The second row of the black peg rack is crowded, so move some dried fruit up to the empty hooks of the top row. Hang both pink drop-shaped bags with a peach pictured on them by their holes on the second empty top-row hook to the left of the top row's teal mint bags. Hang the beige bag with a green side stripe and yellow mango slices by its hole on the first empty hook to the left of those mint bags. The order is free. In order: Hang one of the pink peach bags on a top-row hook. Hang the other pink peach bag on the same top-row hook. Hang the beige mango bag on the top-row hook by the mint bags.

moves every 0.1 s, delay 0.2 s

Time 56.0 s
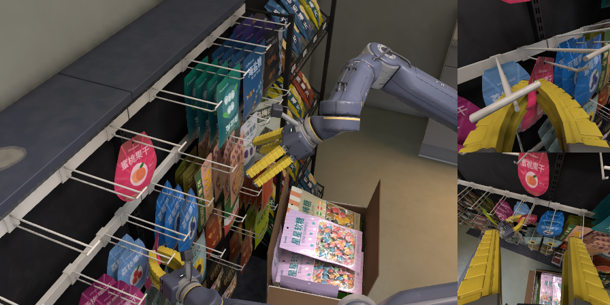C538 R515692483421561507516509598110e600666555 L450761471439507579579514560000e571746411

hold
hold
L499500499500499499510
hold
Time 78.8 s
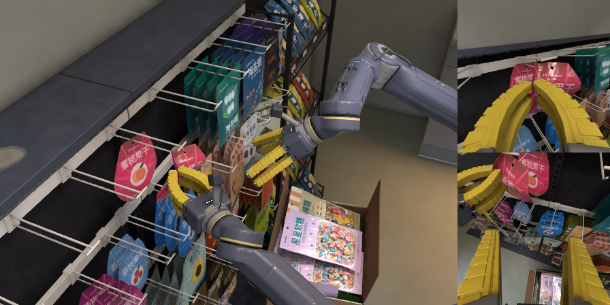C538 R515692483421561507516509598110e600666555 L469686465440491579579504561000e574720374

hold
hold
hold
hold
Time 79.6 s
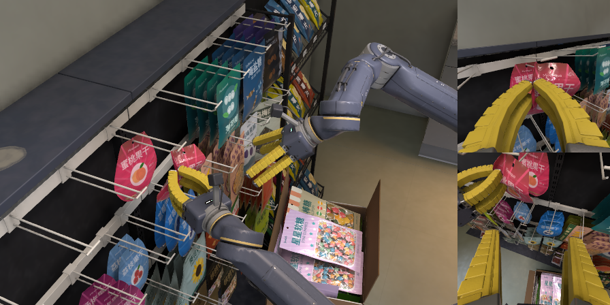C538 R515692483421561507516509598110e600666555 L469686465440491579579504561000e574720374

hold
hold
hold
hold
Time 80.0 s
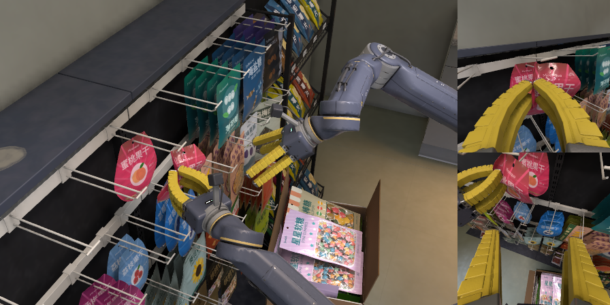C538 R515692483421561507516509598110e600666555 L469686465440491579579504561000e574720374

hold
hold
hold
hold
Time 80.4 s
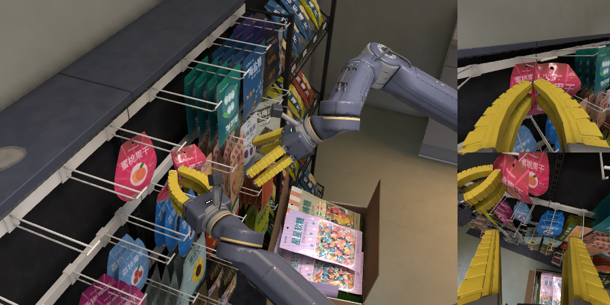C538 R515692483421561507516509598110e600666555 L469686465440491579579504561000e574720374

hold
hold
L497498500
L494498500
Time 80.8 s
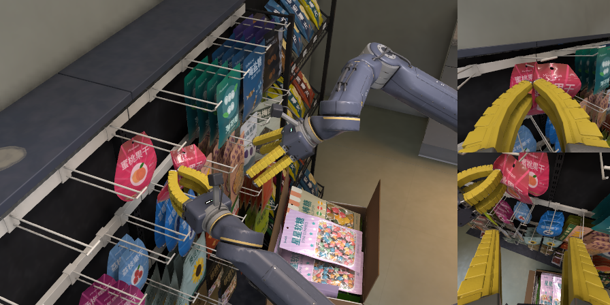C538 R515692483421561507516509598110e600666555 L469686465440491579579504561000e574720374

L492499502
L492501504
L492503504
L492503503
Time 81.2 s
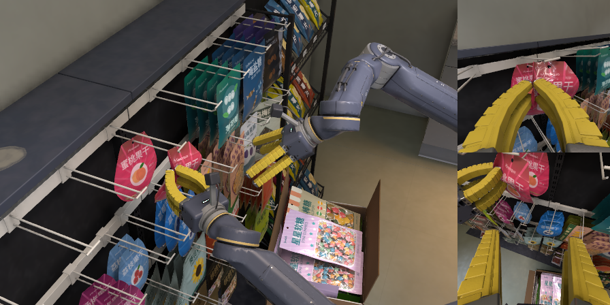C538 R515692483421561507516509598110e600666555 L467685465440491580580504560001e573720377

L495502502
hold
hold
hold
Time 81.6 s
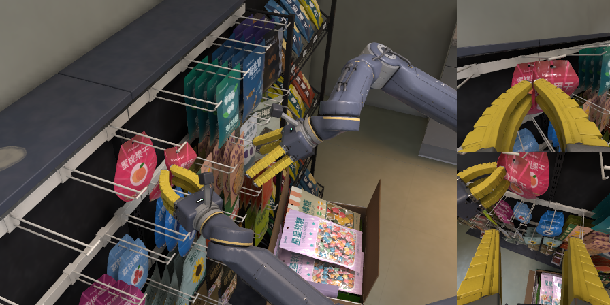C538 R515692483421561507516509598110e600666555 L465686467440491579580504560000e571721381

hold
hold
hold
hold
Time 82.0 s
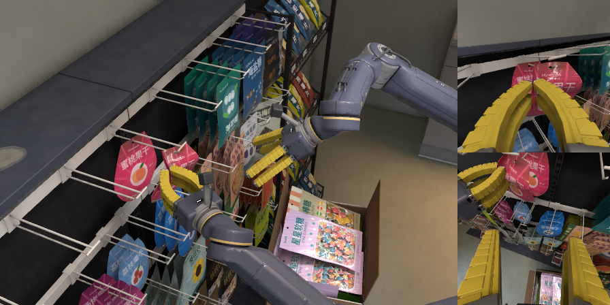C538 R515692483421561507516509598110e600666555 L465687467440491579579504561000e571721381

L497500501
L493501502
L489501504
L487501505
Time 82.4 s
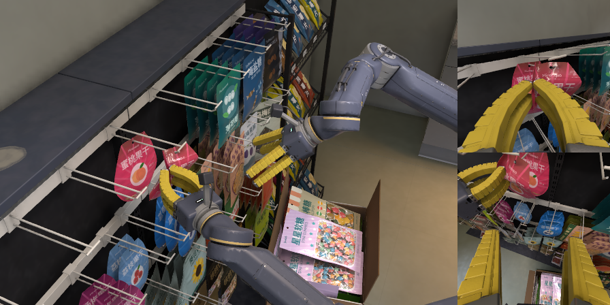C538 R515692483421561507516509598110e600666555 L464686467440491579579504561000e571721381

L485500506
L484500507
L484499508
L486500507
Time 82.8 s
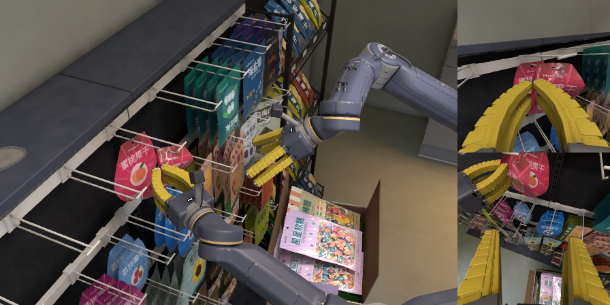C538 R515692483421561507516509598110e600666555 L459687469440491580580504560000e569720389

L491500504
L496500501
hold
hold
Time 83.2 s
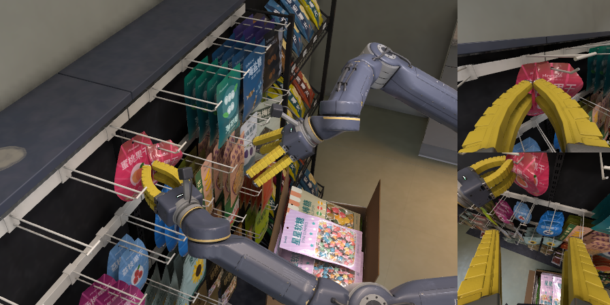C538 R515692483421562507516509598110e600666555 L454687471440491580580504560000e568717398

hold
L500500500500500500529
hold
hold
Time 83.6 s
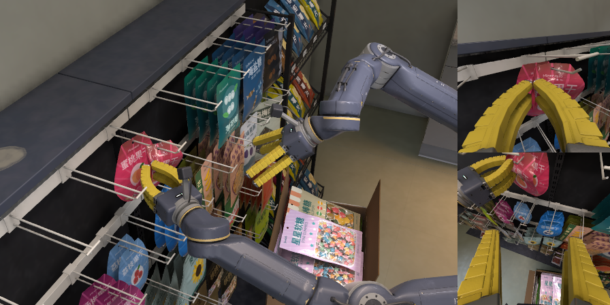C538 R515692483421561507516509598110e600666555 L453687471440491579579504561000e568717399

hold
hold
hold
L500501499
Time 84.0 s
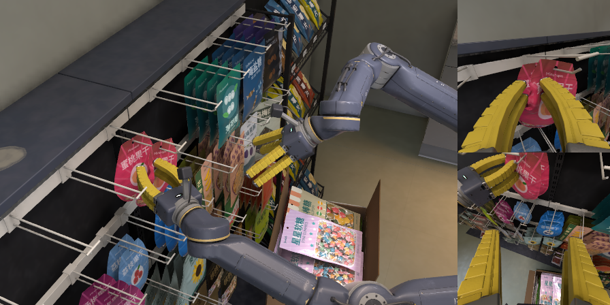C538 R515692483421561507516509598110e600666555 L453687471440491579579504561030e568717399

L502505493
L504509486
L506512482
L509513481
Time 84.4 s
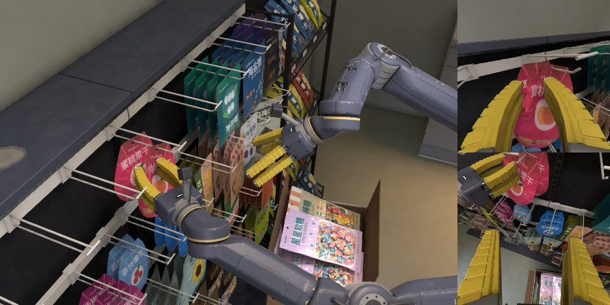C538 R515692483421561507516509598110e600666555 L454687471440491579579504561036e568718397

L513514480
L517515479
L519516479
L518514481500501500500
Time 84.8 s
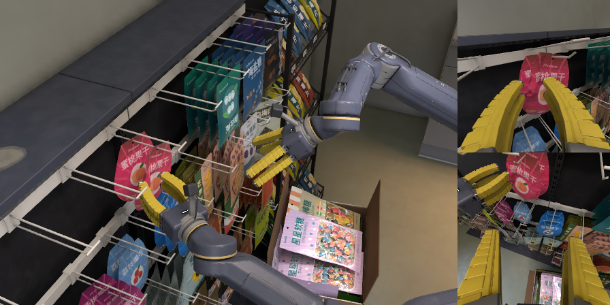C538 R515692483421561507516509598110e600666555 L457693463440491579579504561036e570724387

L511508489
hold
hold
hold
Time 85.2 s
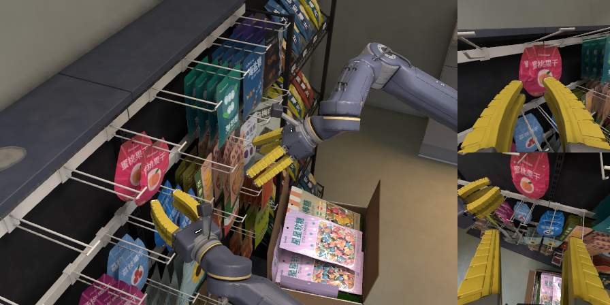C538 R515692483421561507516509598110e600666555 L464698455440491579579504561036e574730375

L500500499
hold
hold
hold
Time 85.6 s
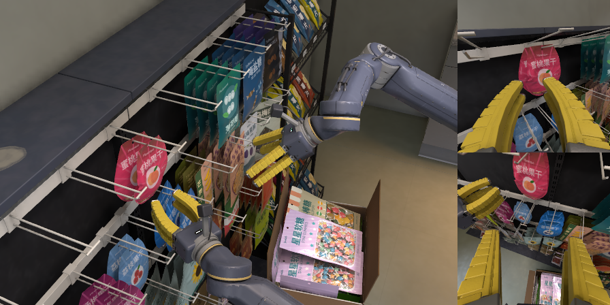C538 R515692483421561507516509598110e600666555 L464698455440491579580504560036e574730375

hold
hold
hold
hold
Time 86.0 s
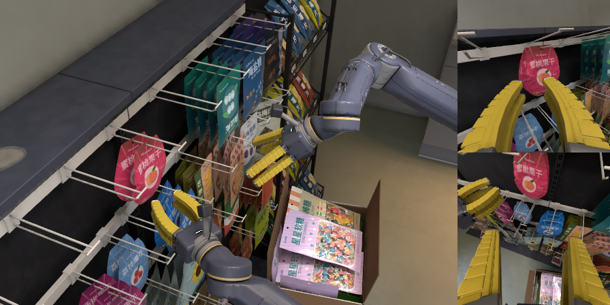C538 R515692483421561507516509598110e600666555 L464698455440491580580504560036e574730375

hold
hold
hold
hold
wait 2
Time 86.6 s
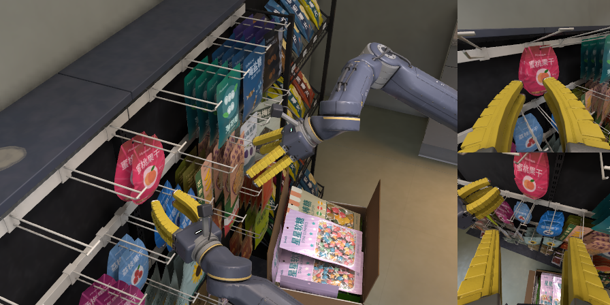C538 R515692483421561507516509598110e600666555 L464698455440491580580504560036e574730375

hold
hold
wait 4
R506491514 L518505502
R511482528 L536510506499500500500
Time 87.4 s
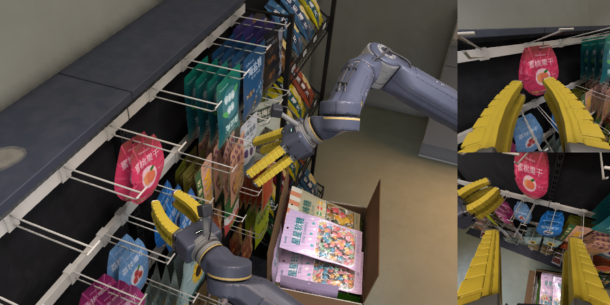C538 R515692483421561507516509598110e600666555 L464698455440491580580504560036e574730375

R515476536 L542515512496501501500
R515478534 L536517520493502502500
R513478535 L526523530488503503500
R514478535e517493529 L522525538484503504500
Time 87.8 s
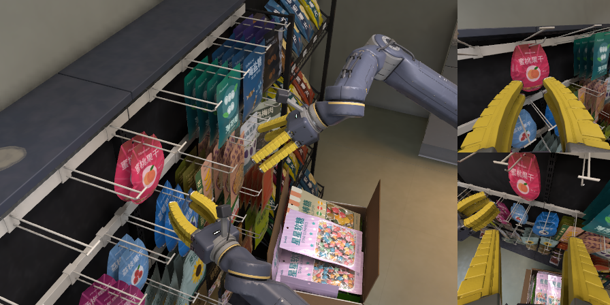C538 R519686492421561507516509598110e605663563 L475701458440492580579506560036e579731364

R514477535e518494528 L518528543481504504500
R513479535 L517529543481504504500
R514478534 L517529542481504503500
R514477534 L517528542480503503500e490462523
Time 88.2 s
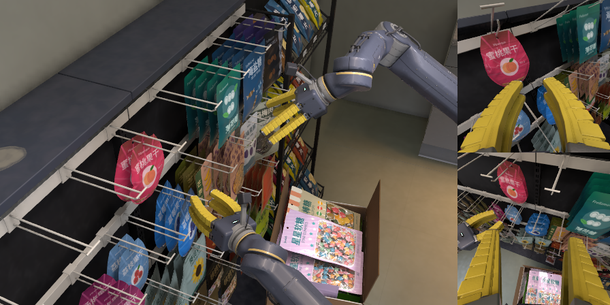C538 R524677506421561507516509598110e612659576 L485712472443506582581522554036e579722363

R514478535 L516529542480503504500e489469528
R513479532 L516529543480504504500
R508487521 L517530543480504504500
L516528543480503504500
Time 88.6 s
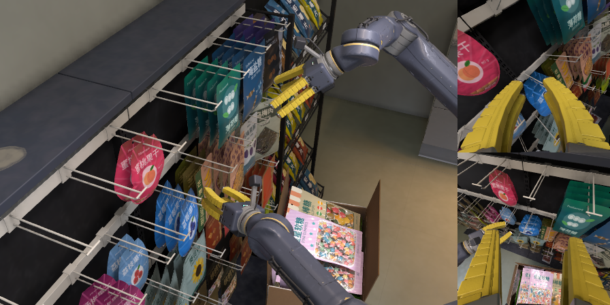C538 R530668520421561507516509598110e621656586 L492724489446525581581540542036e575709372

L517528542481503504500
L516528542481503504500e492483545
L512526540482503503500
L506523537484502503500
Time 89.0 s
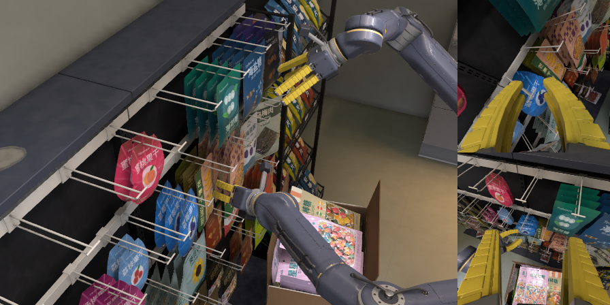C538 R532664525421562507516509598110e625655590 L499736507448543574580555525036e570704388

R500500500 L495517530489501502500
L484511525494501501500
L475505520
L471503519
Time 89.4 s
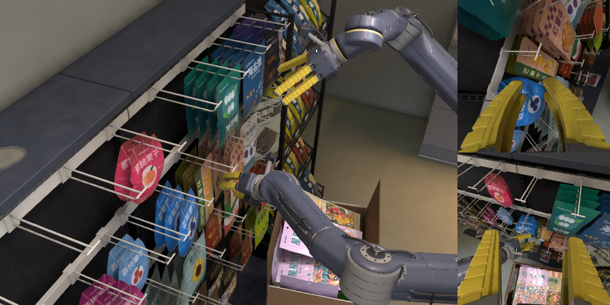C538 R532664526421562507516509598110e625655589 L501746522448555565578562509036e568699407

L469502517
L468501517
L467502517
L469502517500499501500
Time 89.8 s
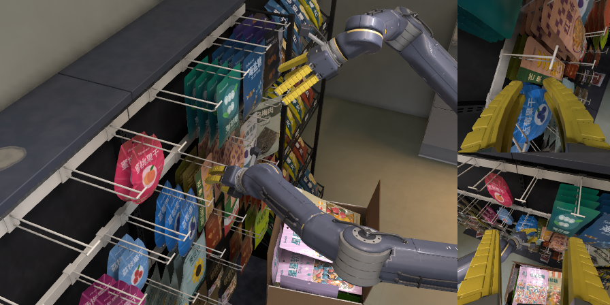C538 R533664526421562507516509598110e625655589 L490747531449557564578562507036e568703421

L481502511
hold
hold
hold
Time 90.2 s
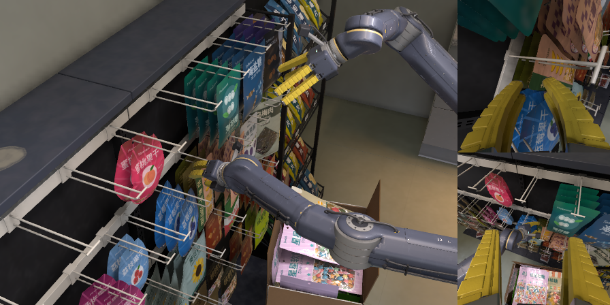C538 R532664526421562507516509598110e625655589 L479748537449557564578562507036e570711438

L497504504
L495508508
L494511511
L494510511
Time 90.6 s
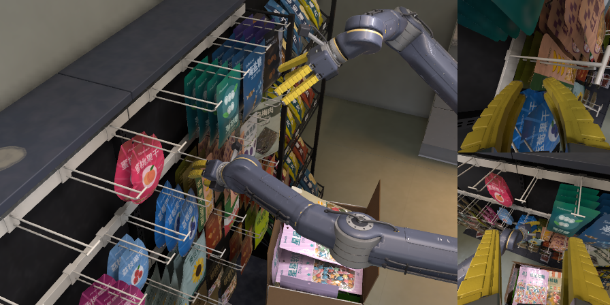C538 R533664526421561507516509598110e625655590 L478748537448556564577563508036e570711438

L494509511
L495509510
L497506506
hold
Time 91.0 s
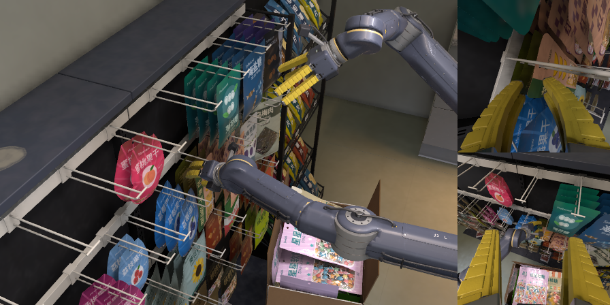C538 R533664526421561507516509598110e625655589 L476753542448557564578563507036e573716449

L499500500
L499500500500500500464
hold
L500500500
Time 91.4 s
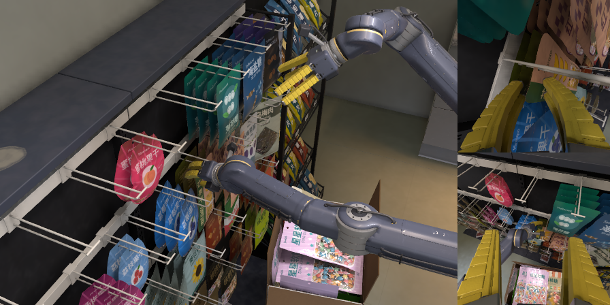C538 R533664526421561507516509598110e625655589 L475754543448556564577563508036e574718453

hold
hold
hold
hold
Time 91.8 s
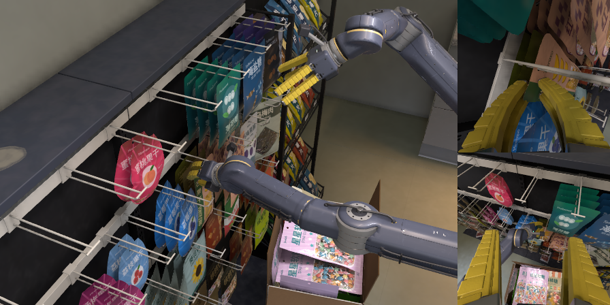C538 R533664526421561507516509598110e625655590 L475754544448557564578563507013e574718453

hold
hold
hold
hold
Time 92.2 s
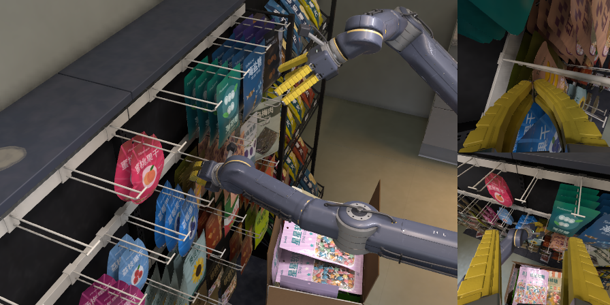C538 R533664526421561507516509598110e625655590 L475754544448557564578563507000e574718453

hold
L504502500504500498500
L508504500507500497500
L515503495506500498500
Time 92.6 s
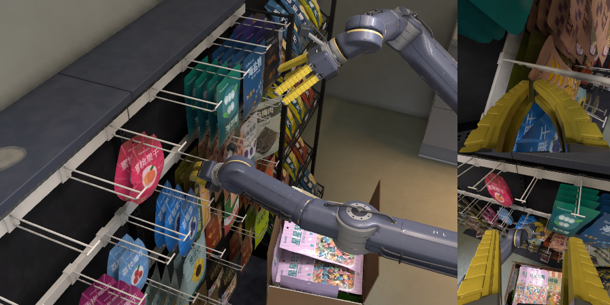C538 R533664526421561507516509598110e625655590 L475754544448557564578563507000e574718453

L522501491
L528500486501501499500
L531500486
L531499485
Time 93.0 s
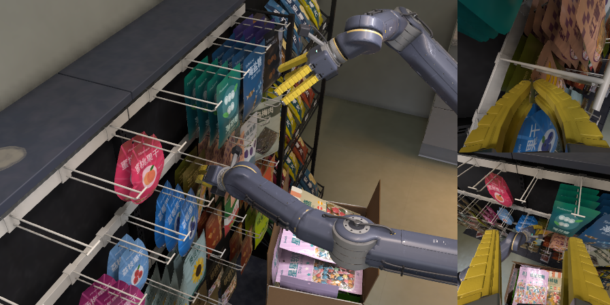C538 R532664526421561507516509598110e625655590 L481755542449553567579560512000e570717440

L530497486
L526495487
L524493488
L523491487
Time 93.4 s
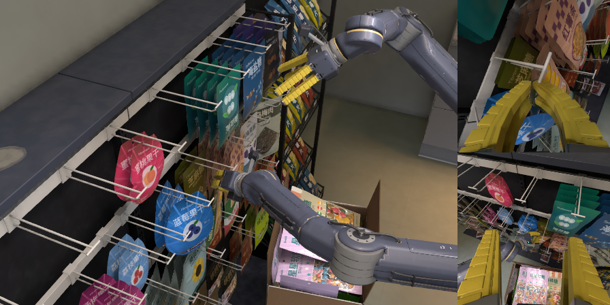C538 R533664526421561507516509598110e625655590 L493755536449553568579560512000e567708424

L524491485
L525491483e502489473
L525489482
L516479480
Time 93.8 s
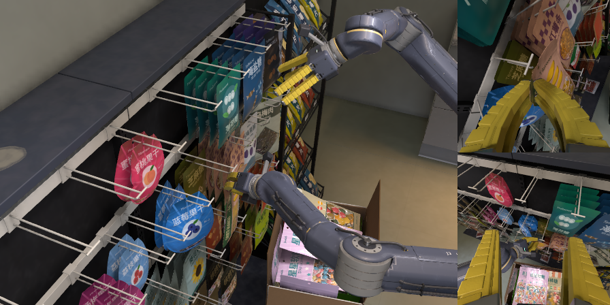C538 R533664526421561507516509598110e625655590 L503752530450553568579560512000e567703413

L504465478
L494454477
L491449477e510462484
L489449479501500499500e510466486
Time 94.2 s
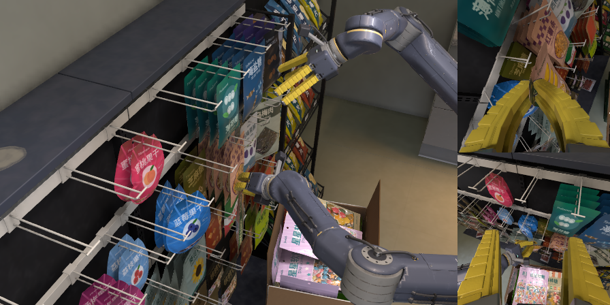C538 R532664526421561507516509598110e625655590 L509743522450553568579560512000e569697402

L489449481
L488450485503501497500
L489450489505502496500
L488452494507502495500
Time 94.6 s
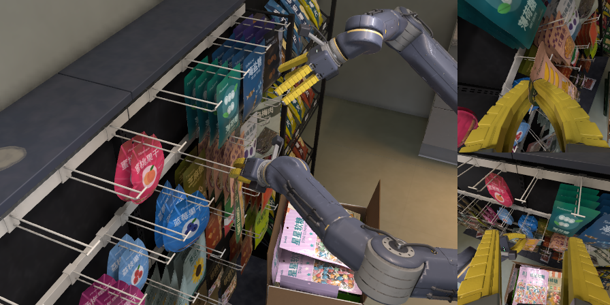C538 R533664526421561507516509598110e625655590 L505723513450553569580559512000e573683396

L488453497508502494500
L488454500509502493500
L488453501510503493500
L488453501510503494500
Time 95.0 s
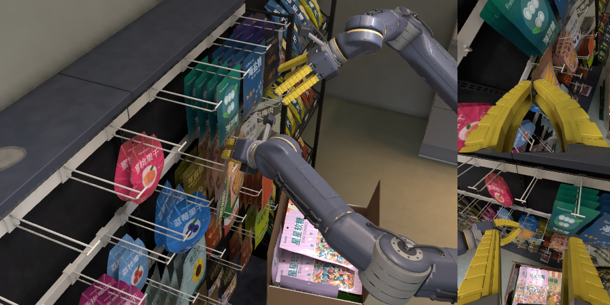C538 R533664526421561507516509598110e625655590 L500702510456551574584551515000e574681395

L489455501509503494500
L492469501507501495500
L497487501
hold
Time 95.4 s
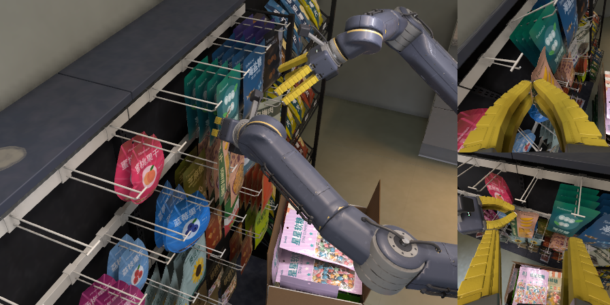C538 R532664526421561507516509598110e625655589 L495683510464544582590541517000e573681401

L500500500500500501500
L500500500
hold
hold
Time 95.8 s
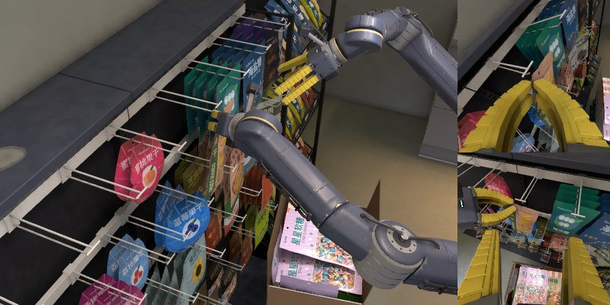C538 R533664526421561507516509598110e625655589 L495680511465543584591538518000e573681402

hold
hold
hold
hold
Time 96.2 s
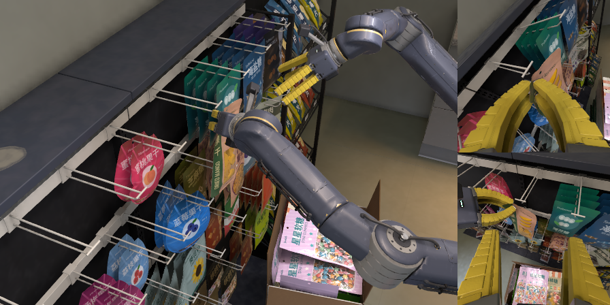C538 R533664526421561507516509598110e625655590 L495680511465543584591539518000e573681402

hold
L500500500
hold
hold
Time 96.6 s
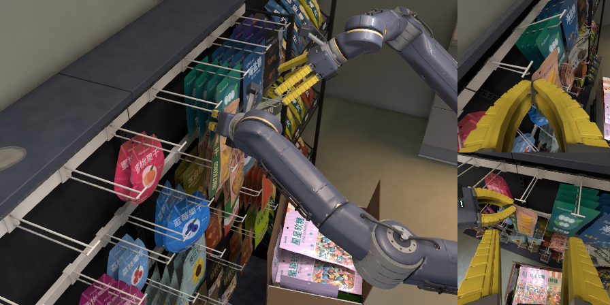C538 R533664526421561507516509598110e625655590 L495680511465543584591539518000e573681402

hold
hold
L497503502
L493505503
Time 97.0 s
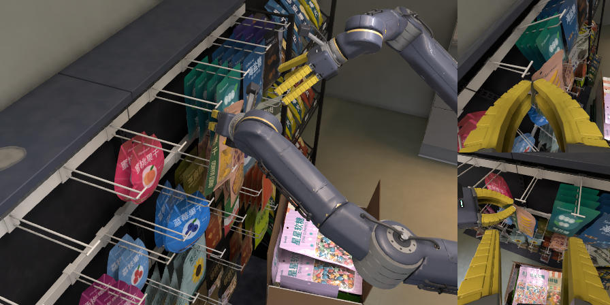C538 R533664526421561507516509598110e625655590 L495680511465543584591539518000e573681402

L491505504
L490502502
L491500501
L491500501
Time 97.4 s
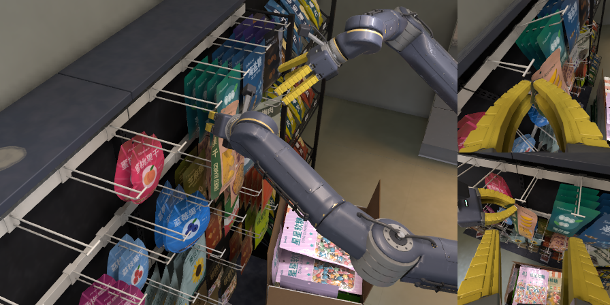C538 R532664526421561507516509598110e625655590 L492682512466543584591538518000e572682405

L494500502
hold
hold
hold
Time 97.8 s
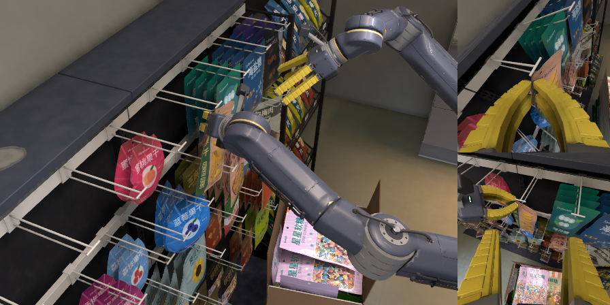C538 R532664526421561507516509598110e625655589 L489682512466543584591538518000e571683409

hold
hold
hold
hold
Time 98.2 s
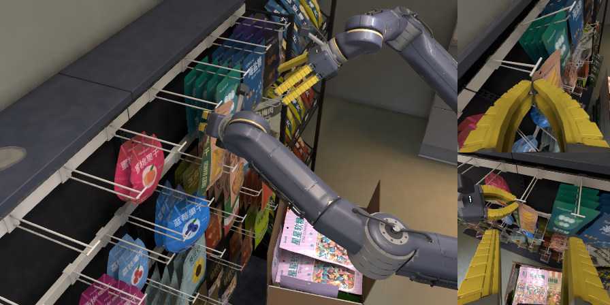C538 R533664526421561507516509598110e625655590 L489682512465543584591539518000e572683409

hold
hold
hold
hold
